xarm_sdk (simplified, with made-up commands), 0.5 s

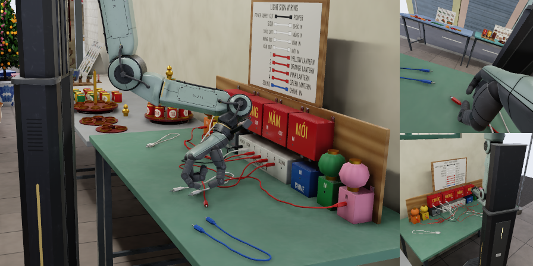R 352 -159 38, 7 -32 -94, -98 -22 0, 9, tips 22 36 129, 23 77 130, 8 52 89, -13 49 79. Base. Camera 313 -1598 546, 1 97 -23, 100 -1 2
arm.set_servo_cartesian([351.7, -159.0, 37.6, -179.9, -19.2, -77.2])
arm.set_gripper_position(66)
arm.move_thumb(22.2, 36.3, 128.8)
arm.move_index(23.4, 76.6, 130.4)
arm.move_middle(8.3, 52.0, 89.2)
arm.move_ring(-13.4, 48.6, 79.5)
base.move(0.0, 0.0, 0.0)

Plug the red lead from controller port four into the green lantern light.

arm.set_servo_cartesian([353.3, -175.0, 1.7, -179.8, -18.7, -76.8])
arm.set_gripper_position(65)
arm.move_thumb(22.3, 36.2, 128.6)
arm.move_index(23.3, 76.3, 130.2)
arm.move_middle(7.9, 52.1, 88.8)
arm.move_ring(-13.4, 48.6, 79.6)
base.move(0.2, 0.0, 0.0)
